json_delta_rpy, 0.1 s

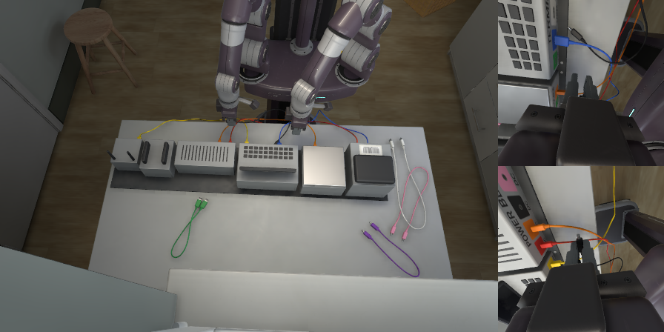R 261 -255 77, 1 0 -100, -100 1 -1, 10. L 298 -21 94, -2 0 -100, -100 6 2, 15. Base. Camera 914 -140 1139, -41 -4 -91, -5 100 -2

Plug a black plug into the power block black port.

{"right": {"grip": 0.00}, "left": {"position": {"x": -2.3, "y": -1.2, "z": -2.0}, "rotation": {"roll": 0.5, "pitch": 0.4, "yaw": 3.9}, "grip": 0.07}}
